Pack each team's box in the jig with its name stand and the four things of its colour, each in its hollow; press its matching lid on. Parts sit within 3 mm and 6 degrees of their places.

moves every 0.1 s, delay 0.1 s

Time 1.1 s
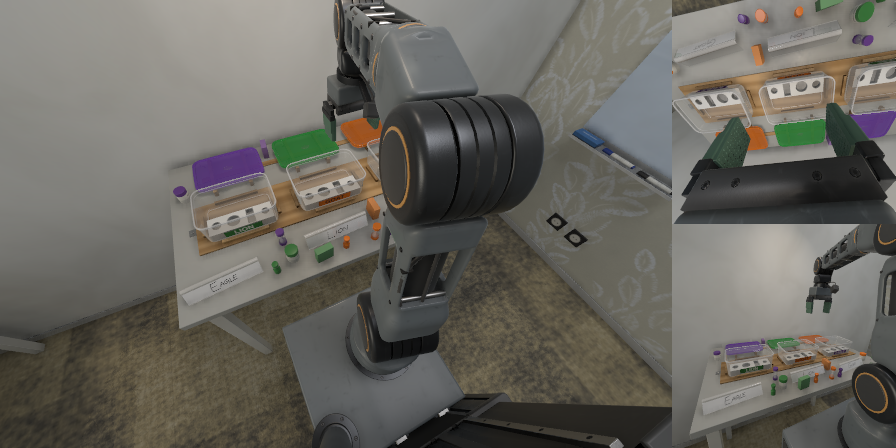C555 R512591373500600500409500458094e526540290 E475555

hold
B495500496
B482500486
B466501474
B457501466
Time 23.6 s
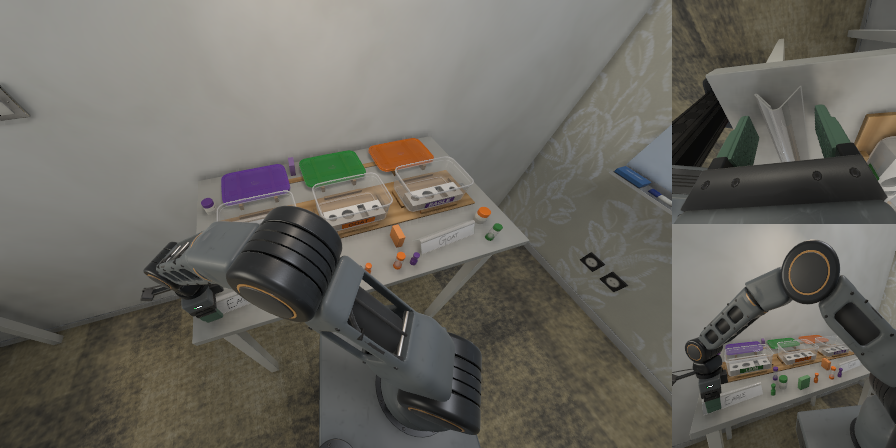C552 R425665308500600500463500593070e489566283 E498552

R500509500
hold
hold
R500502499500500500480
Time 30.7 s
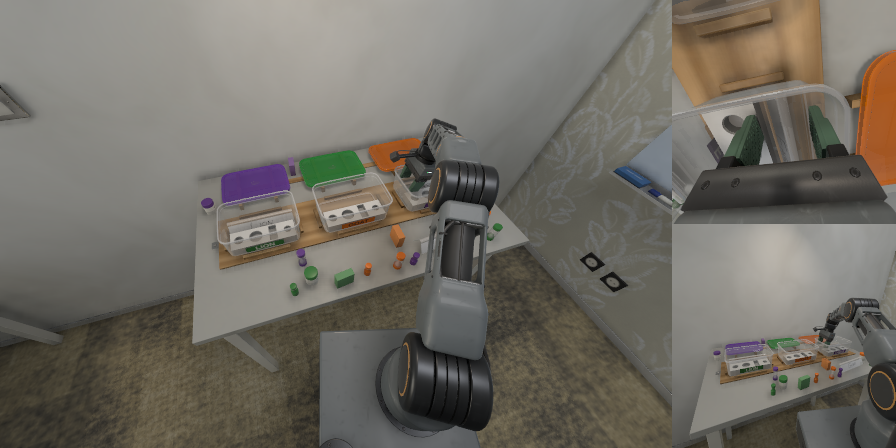C552 R567656412479598502472492596057e559584332 E498552

R502501502500500494500
R503502502499500490500
R504503502499500488500
R504503503499499488500
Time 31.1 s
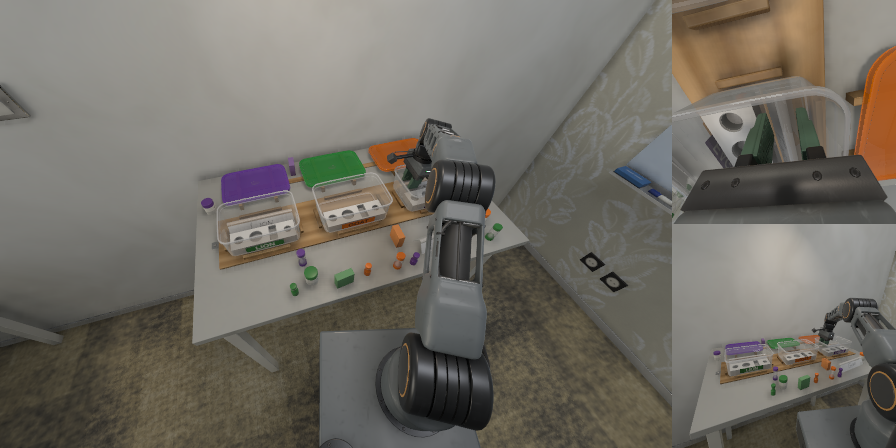C552 R568657413491600501471497596023e557584332 E498552

R503502503499499490500
hold
hold
hold
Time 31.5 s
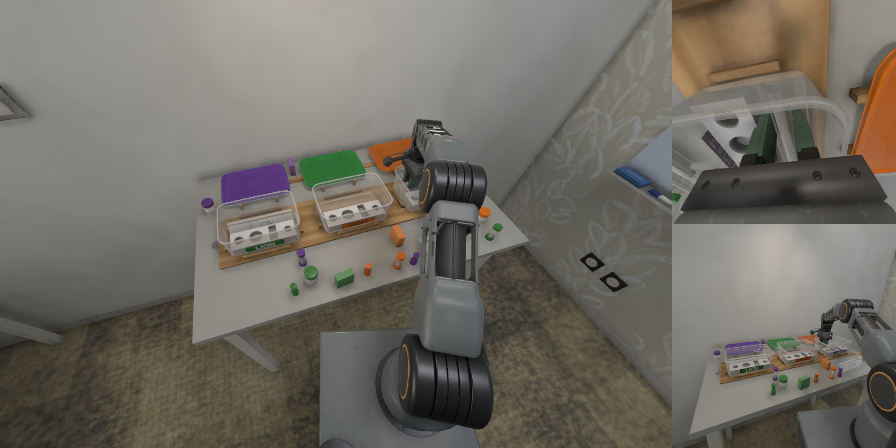C552 R569658413500600500470500595023e555585333 E498552

R500500500500500500493
hold
hold
hold
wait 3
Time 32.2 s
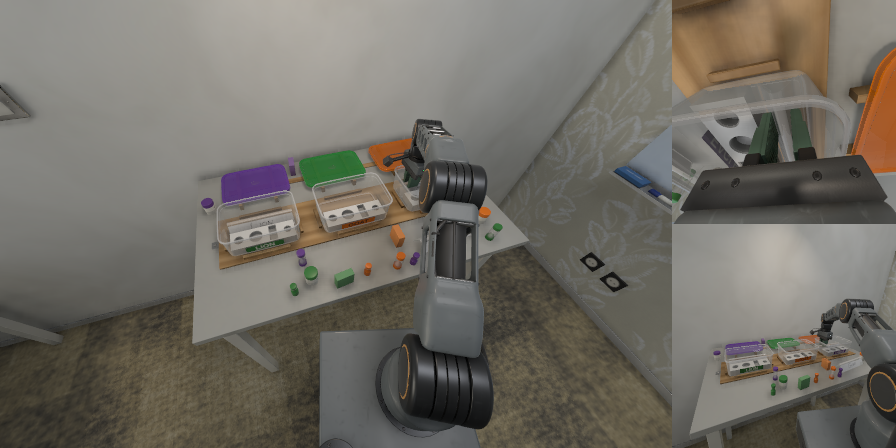C552 R569657413500600500470500595018e555585333 E498552

R500501500500500500497
hold
hold
R500501500500500500508
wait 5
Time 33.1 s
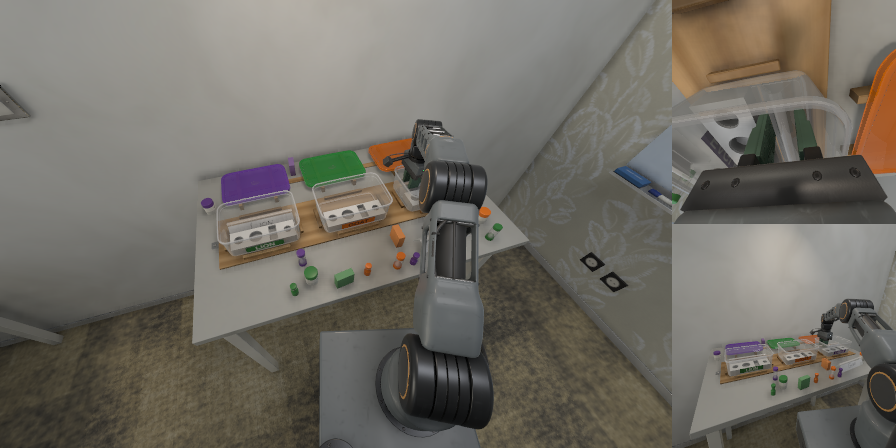C552 R569658413500600500470500595026e555585333 E498552

R500492498
R501479496
R501467486
R502464472500499500500
R503470458500498500540
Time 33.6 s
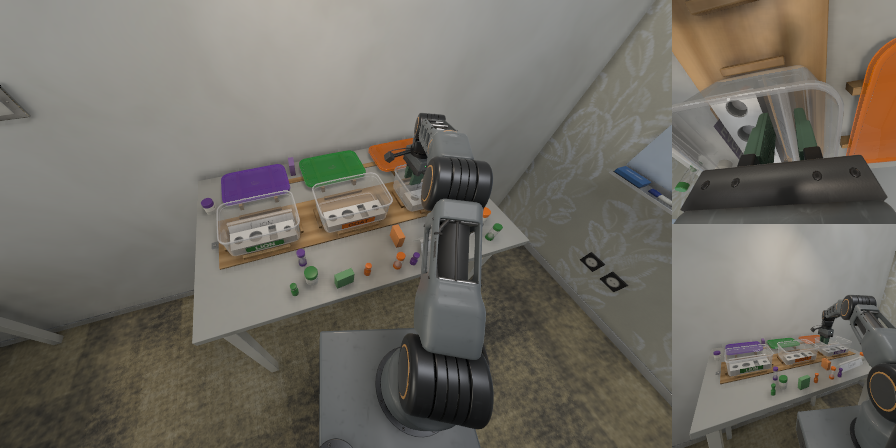C552 R569649409500600500470500595026e554574327 E498552

R504481449500498500540
R504491444499498500540
R504495443499498500540
R505497443499498500540
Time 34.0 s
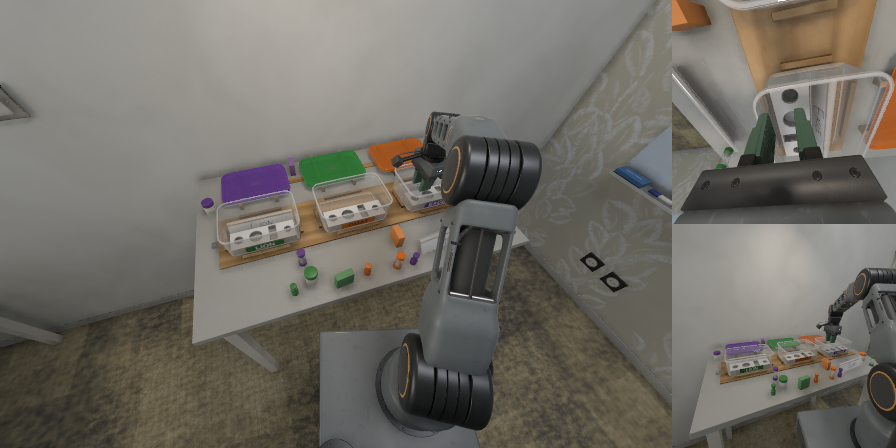C552 R571641388500600500467500594030e554556310 E498552

R504499444500498500536
R504504446500498500500
R504512450499498500500
R503521461499498500500
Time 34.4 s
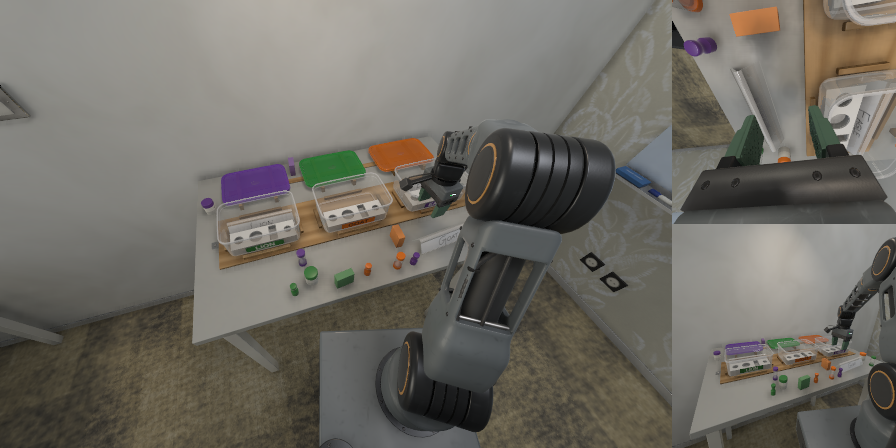C552 R572642366500600501464499593066e552547294 E498552

R502526476
R500522489
R500512497
hold
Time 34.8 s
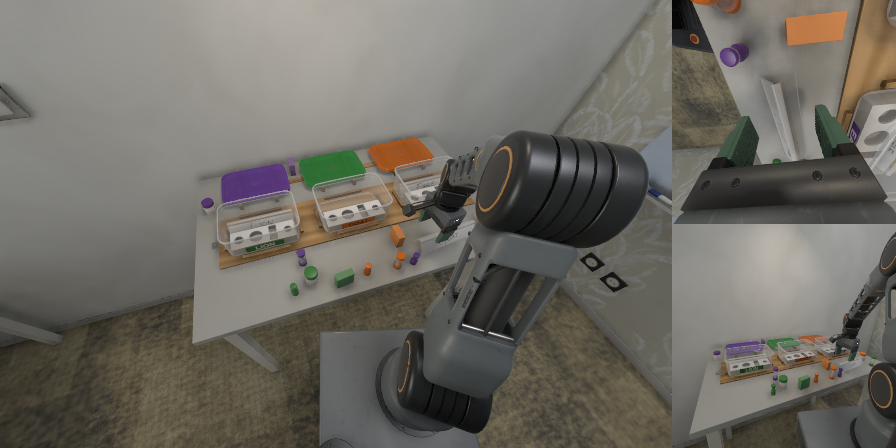C552 R573651357500600500463500593070e553547294 E498552

hold
hold
R500509499
R500519499
